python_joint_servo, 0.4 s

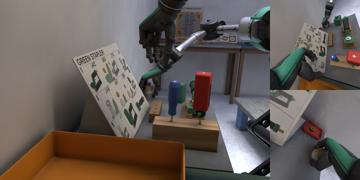R joints 95 59 -103 103 -135 65 -97, 574 -278 819, 0 0 -100, 92 -39 0, 30, tips 16 25 124, 21 68 125, 4 71 125, -13 65 122, -28 67 110. L joints -60 146 76 52 130 -77 -57, 643 210 1069, 4 9 -99, -32 95 8, 43, tips 15 -18 124, 24 -76 126, 7 -76 125, -10 -40 66, -22 -39 60. Torso joints 213. Base. Camera 805 917 1186, -13 -95 -27, -99 13 2
right.servo_j([1.651, 1.022, -1.799, 1.798, -2.351, 1.128, -1.699])
right.gripper.move(0.030)
right.move_thumb(0.016, 0.025, 0.124)
right.move_index(0.021, 0.068, 0.125)
right.move_middle(0.004, 0.071, 0.125)
right.move_ring(-0.013, 0.065, 0.122)
right.move_little(-0.028, 0.067, 0.110)
left.servo_j([-1.043, 2.542, 1.323, 0.913, 2.263, -1.347, -0.991])
left.gripper.move(0.043)
left.move_thumb(0.015, -0.018, 0.124)
left.move_index(0.024, -0.076, 0.126)
left.move_middle(0.007, -0.076, 0.125)
left.move_ring(-0.010, -0.040, 0.066)
left.move_little(-0.022, -0.039, 0.060)
torso.move(0.213)
base.move(0.000, 0.000, 0.000)

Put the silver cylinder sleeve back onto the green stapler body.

right.servo_j([1.653, 1.023, -1.798, 1.799, -2.347, 1.130, -1.702])
right.gripper.move(0.015)
right.move_thumb(0.016, 0.043, 0.119)
right.move_index(0.021, 0.055, 0.122)
right.move_middle(0.004, 0.062, 0.123)
right.move_ring(-0.013, 0.063, 0.122)
right.move_little(-0.028, 0.064, 0.110)
left.move_thumb(0.015, -0.017, 0.124)
left.move_little(-0.021, -0.039, 0.059)
